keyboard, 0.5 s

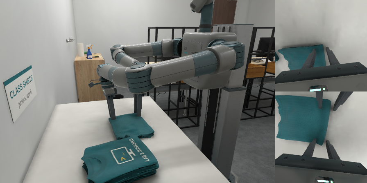R -3 462 978, -4 99 -16, -30 15 94, 44. L -143 461 938, 13 98 -12, -31 15 94, 45. Base. Camera 489, 0 32 95, 100 0 0

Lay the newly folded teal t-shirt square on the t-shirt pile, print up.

R> f5 s1 k1 L> d1 f6 s1
